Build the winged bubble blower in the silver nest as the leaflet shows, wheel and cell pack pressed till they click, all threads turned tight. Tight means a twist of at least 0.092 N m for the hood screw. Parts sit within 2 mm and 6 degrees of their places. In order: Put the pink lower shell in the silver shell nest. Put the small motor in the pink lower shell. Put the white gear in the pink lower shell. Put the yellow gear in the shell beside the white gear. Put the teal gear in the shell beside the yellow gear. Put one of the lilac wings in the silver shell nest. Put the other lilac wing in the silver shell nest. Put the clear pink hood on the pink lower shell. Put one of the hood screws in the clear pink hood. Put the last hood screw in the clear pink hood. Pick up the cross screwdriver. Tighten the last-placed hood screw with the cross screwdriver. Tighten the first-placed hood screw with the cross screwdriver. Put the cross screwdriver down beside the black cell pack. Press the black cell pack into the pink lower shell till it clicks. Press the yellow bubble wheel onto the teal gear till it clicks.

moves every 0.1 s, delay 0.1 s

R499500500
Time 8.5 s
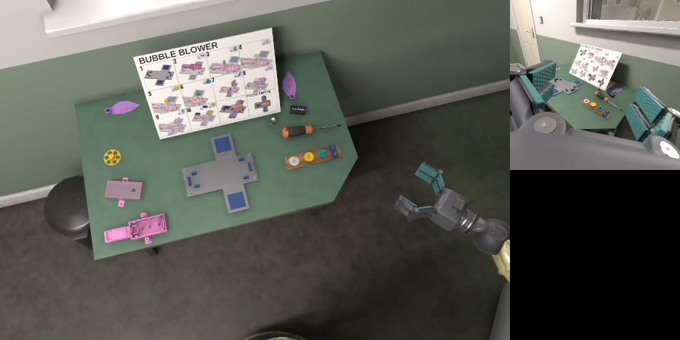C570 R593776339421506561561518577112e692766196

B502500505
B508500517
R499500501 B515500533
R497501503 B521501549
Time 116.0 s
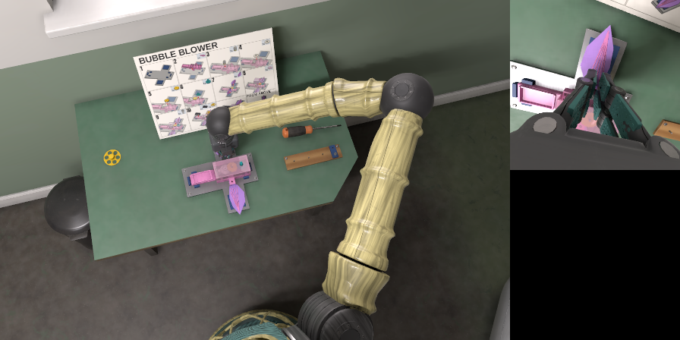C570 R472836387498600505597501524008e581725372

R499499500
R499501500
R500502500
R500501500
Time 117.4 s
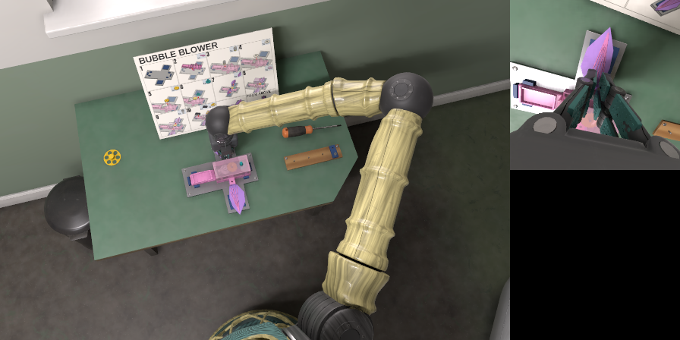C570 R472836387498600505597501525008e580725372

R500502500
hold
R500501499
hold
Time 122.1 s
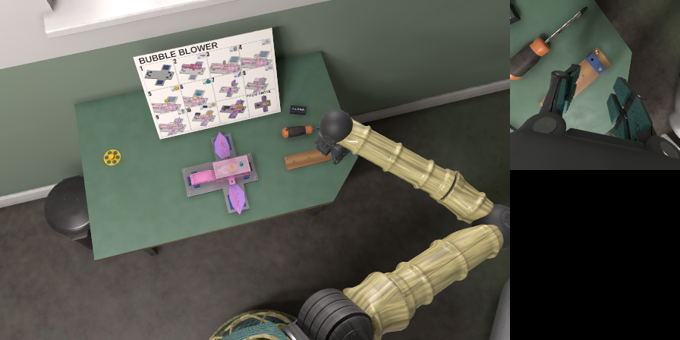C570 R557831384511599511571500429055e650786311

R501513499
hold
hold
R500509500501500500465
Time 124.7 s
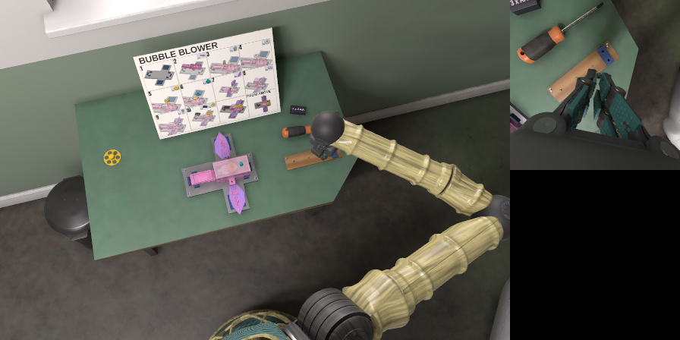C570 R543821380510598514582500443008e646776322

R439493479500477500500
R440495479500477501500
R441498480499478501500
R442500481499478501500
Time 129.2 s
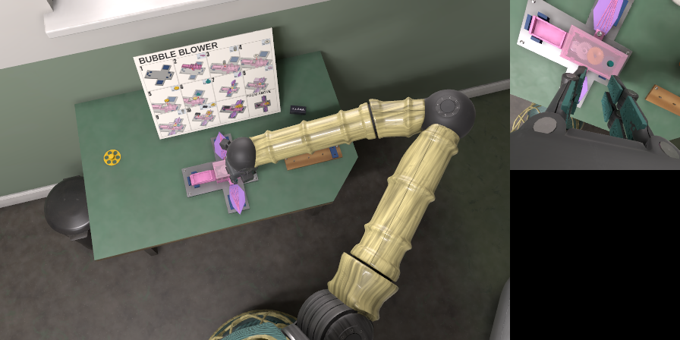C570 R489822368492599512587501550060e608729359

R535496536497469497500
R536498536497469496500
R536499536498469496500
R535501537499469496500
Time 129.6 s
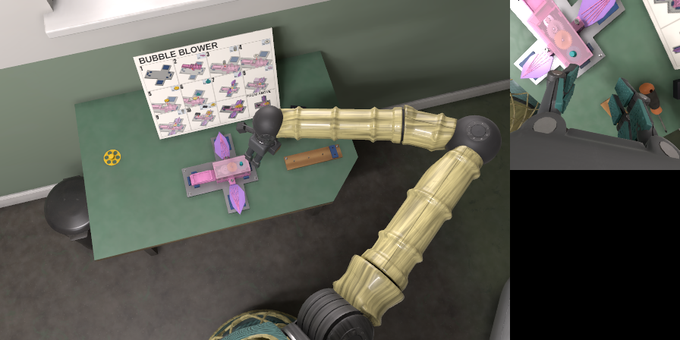C570 R504820383492600504555501584060e623740350

R536503537499469496500
R536505537499469496500
R535507537500470495500
R533512535501471495500
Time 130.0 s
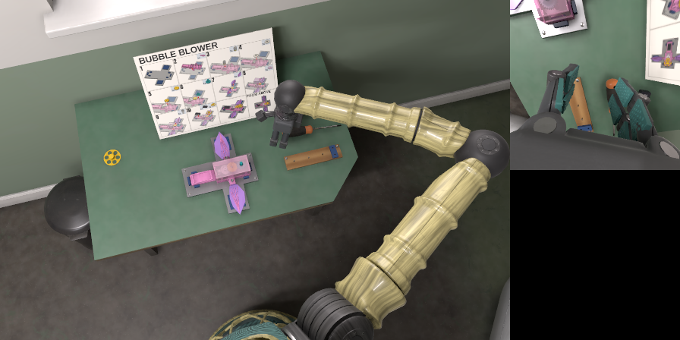C570 R520822399495600499511502599060e628746346

R530517531501474496500
R522520521501482497500
R511520511501490498500
R503513504
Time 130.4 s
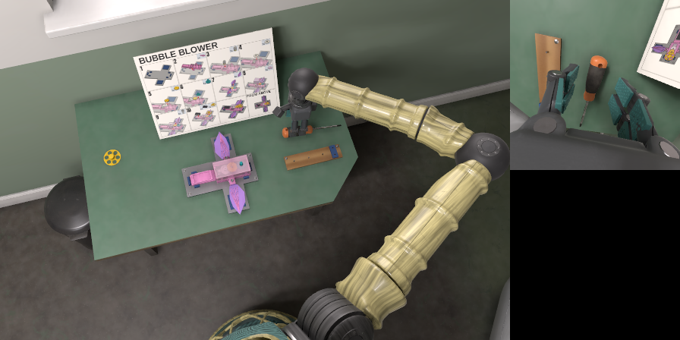C570 R529830409499600498483501599060e628747346

hold
hold
hold
hold
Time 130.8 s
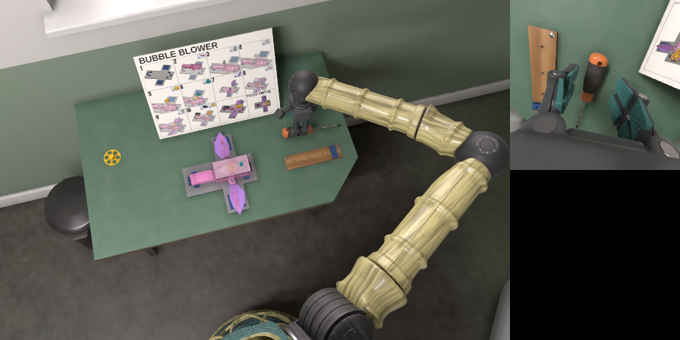C570 R529832409499600499482501598060e628747346

hold
hold
hold
hold
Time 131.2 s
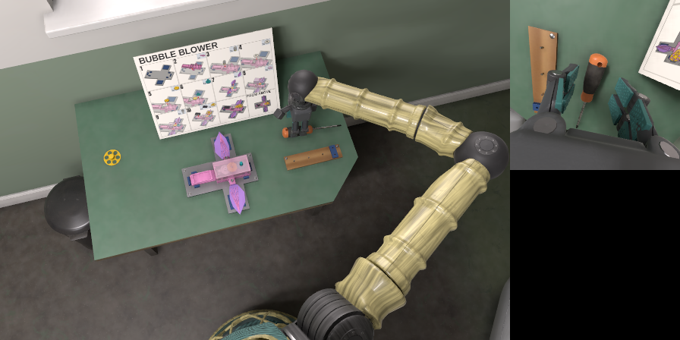C570 R529832409499600499482501598060e628747346

R499499499
hold
hold
R498509497500500499488
R498518495500499499500
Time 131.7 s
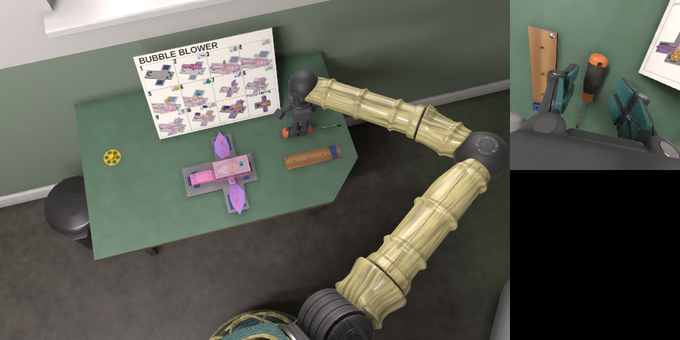C570 R529832409499600499482501598060e628747347

R499523496
R500521498
R500517499
R499512499
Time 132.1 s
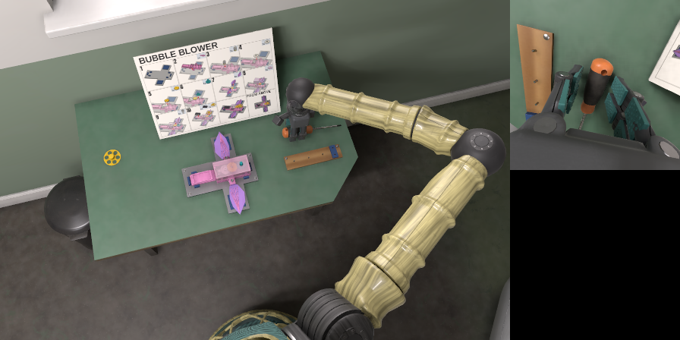C570 R529841408500600499482501598048e625746349

R500506499
hold
hold
R499499500500500500481
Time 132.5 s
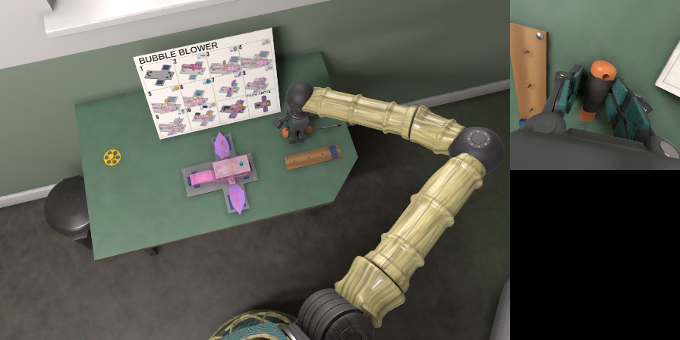C570 R529844408500600499482501598048e625746349

hold
hold
hold
hold
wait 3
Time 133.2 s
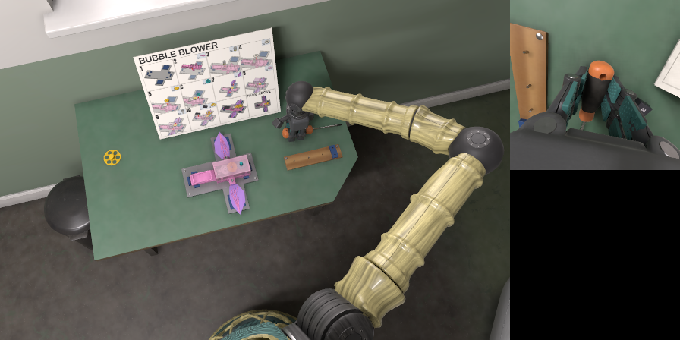C570 R529844408500600499482501598032e625746349

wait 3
R501486499500500502500
R502472500499500505500
R507464501498500512500
R512463502496500519500
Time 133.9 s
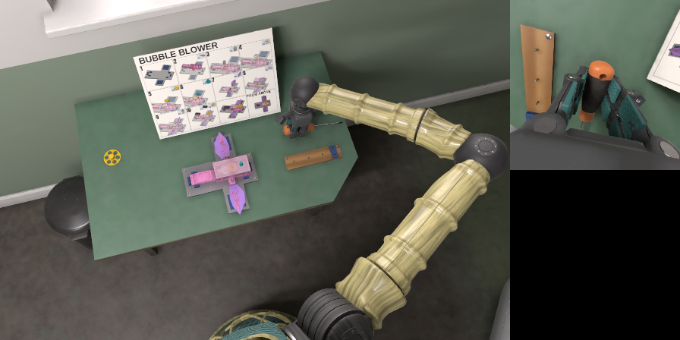C570 R530834408491600498482501598032e632752342

R516463502495500524500
R519463503494500528500
R519465503494500531500
R519467503494500532500e515546466
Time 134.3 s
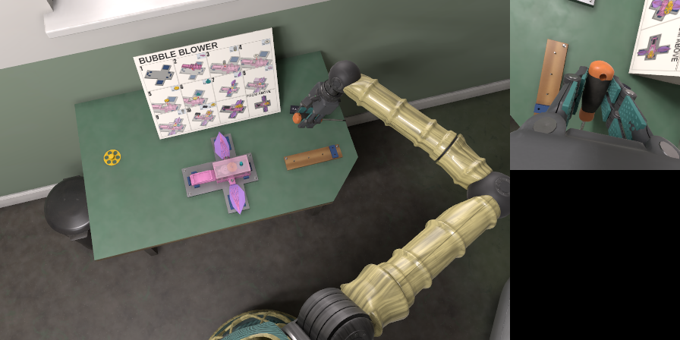C570 R538818410452587491481500598032e644775325

R519470503494500532500
R519473503494500531500
R519477502494500531500
R518481502494500532500
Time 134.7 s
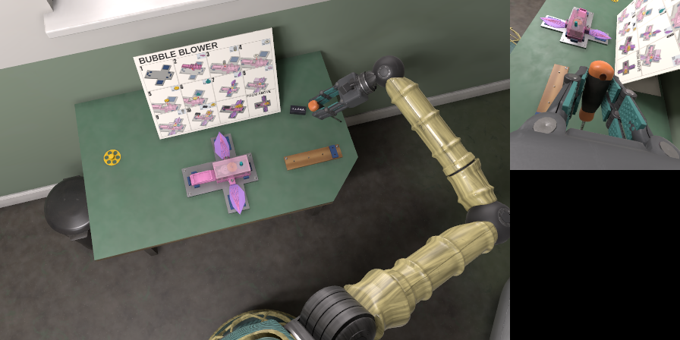C570 R548807412418555484481500598032e647792314

R518485502494500532500
R518488502494500532500
R518493501494500531500
R516500501495500528500
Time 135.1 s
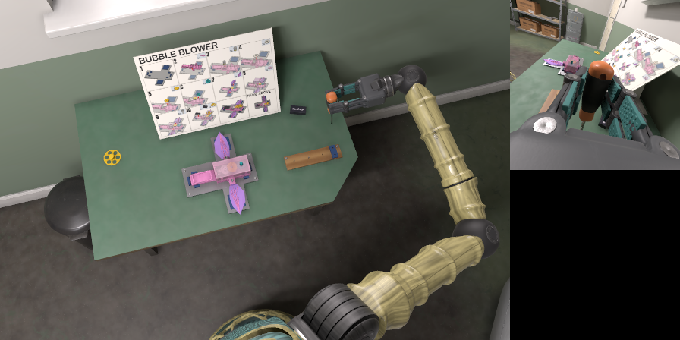C570 R557802414402510482482500598032e642811307

R510508500497500520500
R503516499498500510500
R499514497
R498506497
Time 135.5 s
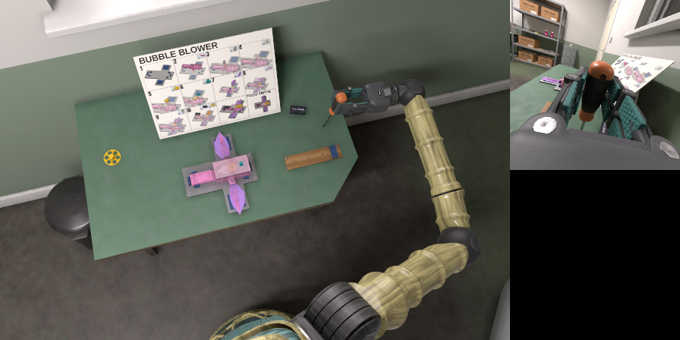C570 R561807414402491481481500598032e637821305

hold
hold
hold
R499501500
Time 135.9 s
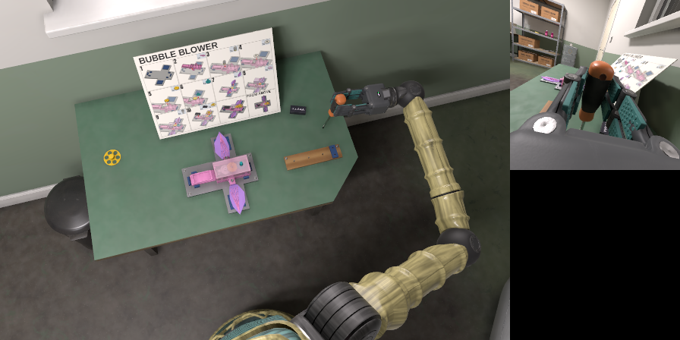C570 R560807414402491481481499598032e637821305

R499504500
R500505500
R501506500
R501506500
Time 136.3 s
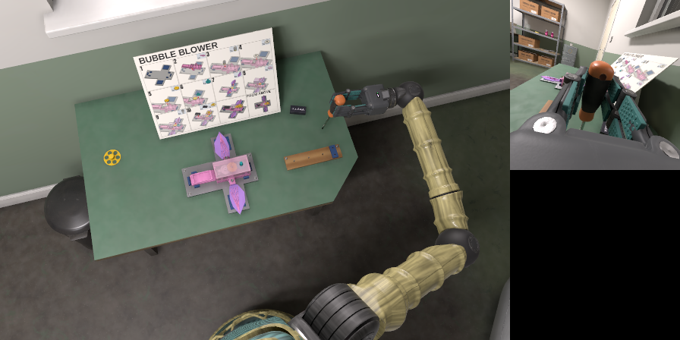C570 R560808414402491481481499598032e637822305

R500501500 B500500500
hold
hold
hold
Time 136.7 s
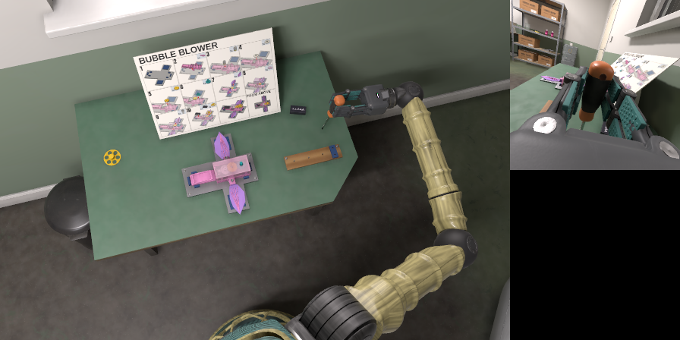C570 R560808414402492481481499598032e637822305

hold
hold
hold
R500502500501500498500
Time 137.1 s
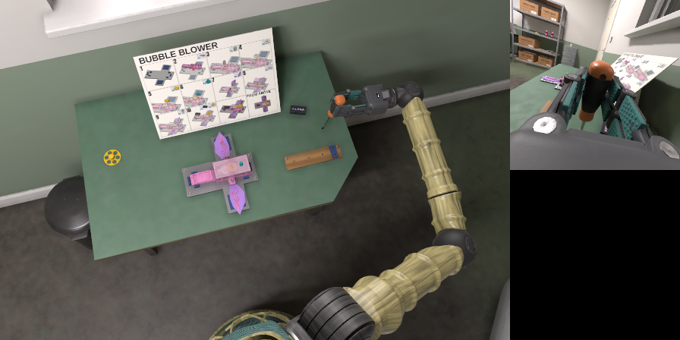C570 R560808414402491481481500598032e636822306

R500502500502500493500
R499502500503500486500
R499501500504500479500
R499501499505500473500
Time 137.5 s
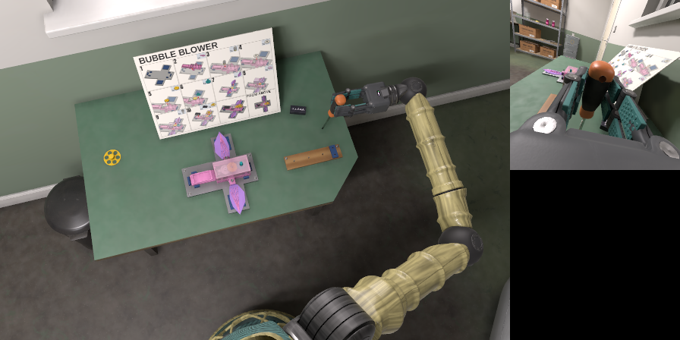C570 R560808414402510481481500598032e641813307

R498500499506500469500
R497500499507500466500
R497500499507500464500
R497500498507500464500
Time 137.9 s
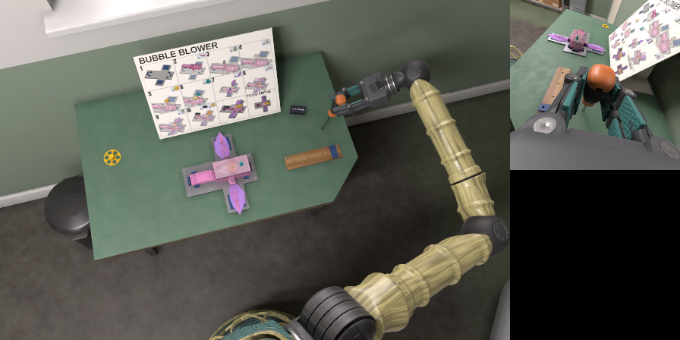C570 R560808414419557485481500598031e648793311

R496501498507500464500
R495502498507500464500
R495503499506500466500
R496504499505500469500
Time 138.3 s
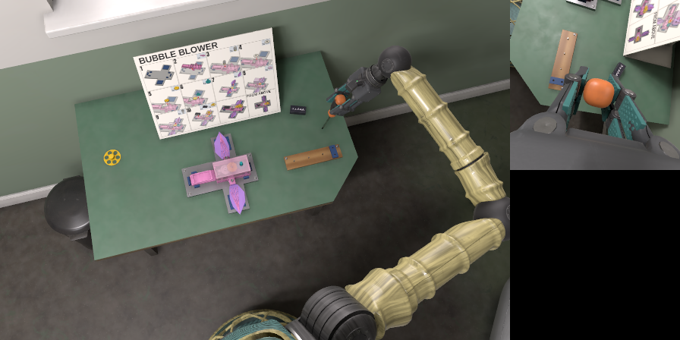C570 R559809413458591492482500598031e648777319

R498504499504500475500
R499505500503499481500
R501504500502499489500
R502504501
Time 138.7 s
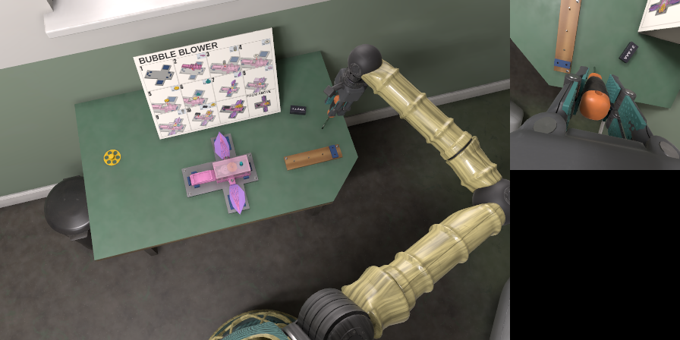C570 R557809413486599498481500598031e645769326

hold
hold
R498503499499500501490
R497503498499500501489
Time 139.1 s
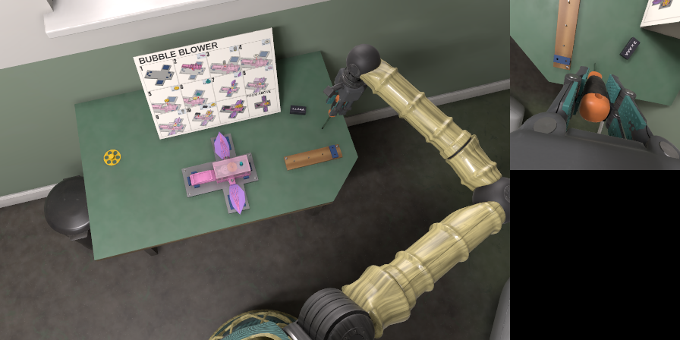C570 R559809414486599498481500598031e645769326

R498502498
hold
hold
R498497498
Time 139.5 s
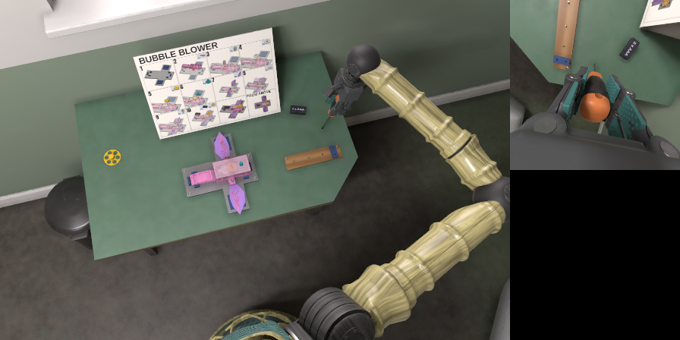C570 R558809414487599498482500598030e645769326

R499493498
R499493499
R499496499500500500500
hold
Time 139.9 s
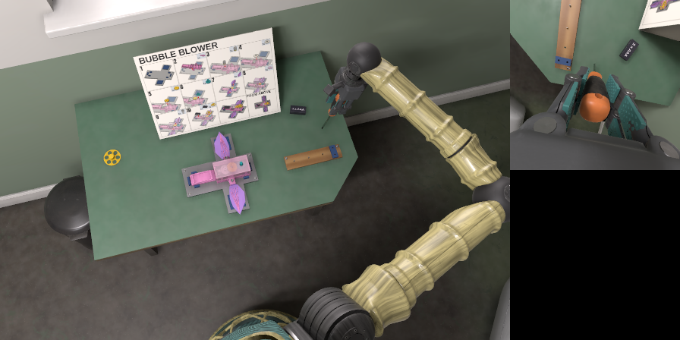C570 R558807413486599497481500598030e645769326

hold
R499499499
hold
R498499498
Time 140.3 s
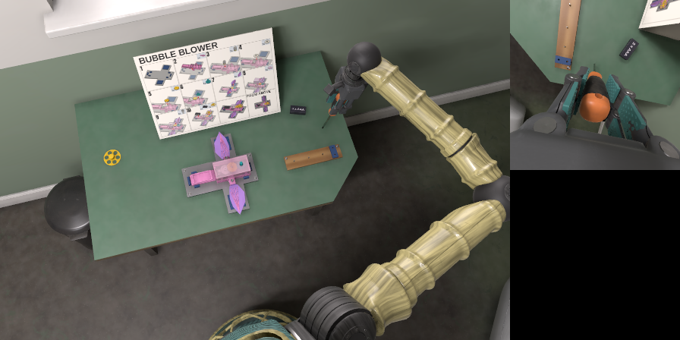C570 R559808414486599497481500598030e645768326

hold
hold
hold
R498486498
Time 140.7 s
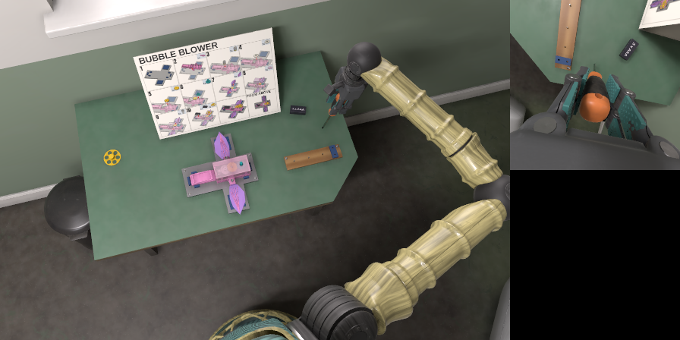C570 R558807413486599497481500598030e645768326

R498473498
R497466498500499500500
R494465496500496499500
R481467489500487499500
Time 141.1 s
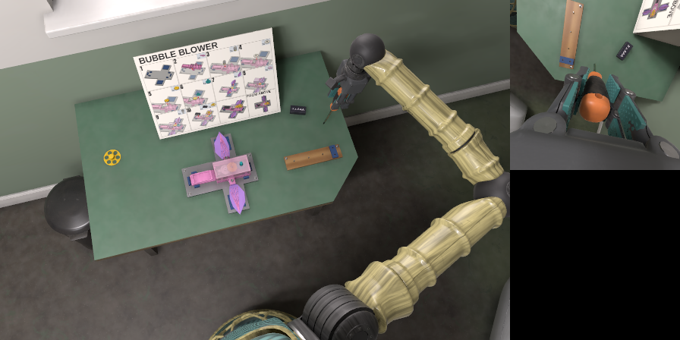C570 R558794413486599497479500598030e643766328

R467474480500477498500
R454483473501467498500
R447490468501461498500
R445494466501459498500
